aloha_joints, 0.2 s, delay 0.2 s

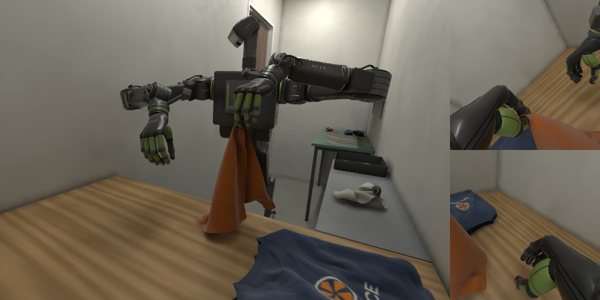R joints 74 48 -75 109 60 -61 63, 522 -116 212, -5 32 -94, 99 11 -1, 30, tips 15 24 124, 21 69 125, 4 70 125, -13 70 121, -28 72 109. L joints 95 48 -82 120 57 -65 57, 505 93 327, 24 -11 -96, -88 39 -26, 0, tips 15 -40 125, 22 -49 125, 8 -48 126, -12 -47 121, -28 -49 110. Torso joints 446. Base. Camera 1114 243 405, -93 -29 -23, -31 95 4
[1.654, 0.832, -1.440, 2.100, 0.986, -1.133, 0.987, 0.00, 0.015, -0.040, 0.125, 0.022, -0.049, 0.125, 0.008, -0.048, 0.126, -0.012, -0.047, 0.121, -0.028, -0.049, 0.110, 1.286, 0.846, -1.309, 1.903, 1.041, -1.060, 1.107, 0.31, 0.015, 0.024, 0.124, 0.021, 0.069, 0.125, 0.004, 0.070, 0.125, -0.013, 0.070, 0.121, -0.028, 0.072, 0.109, 0.446, 0.000, 0.000, 0.000]

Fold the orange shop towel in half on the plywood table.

[1.692, 0.845, -1.386, 2.091, 1.006, -1.120, 0.956, 0.00, 0.020, -0.077, 0.105, 0.018, -0.029, 0.115, 0.005, -0.037, 0.120, -0.012, -0.047, 0.121, -0.028, -0.049, 0.110, 1.256, 0.841, -1.269, 1.825, 1.155, -0.952, 1.022, 0.32, 0.015, 0.024, 0.124, 0.021, 0.070, 0.125, 0.004, 0.070, 0.125, -0.013, 0.069, 0.121, -0.027, 0.072, 0.109, 0.446, 0.000, 0.000, 0.000]
